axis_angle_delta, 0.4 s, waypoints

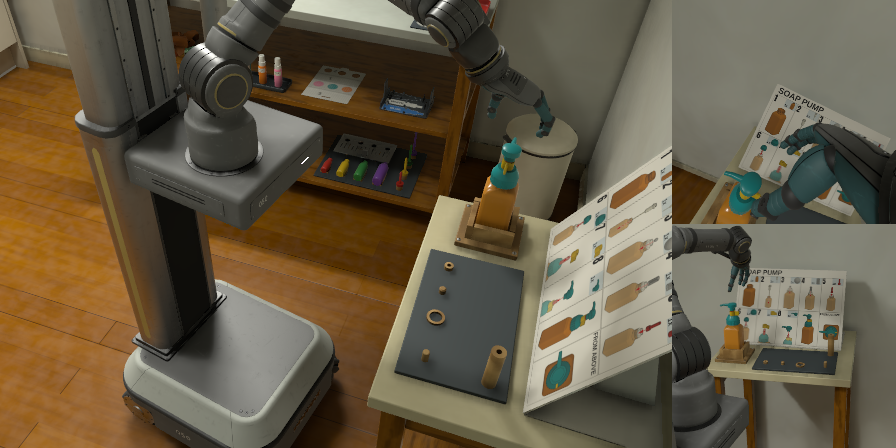R 562 129 266, 0 34 -94, 100 -2 0, 70, tips 13 -2 105, 20 80 106, 5 80 105. Base. Camera 711 -759 812, -34 65 -68, 87 49 3

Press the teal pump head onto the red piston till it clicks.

position: 0.0 -1.8 2.6; rotation: 1.00 -0.02 0.01 8.0; gripper: 6.9; thumb: 0.0 0.1 0.0; index: 0.0 0.0 0.0; middle: 0.0 -0.1 0.0
base: 0.0 0.0 0.0
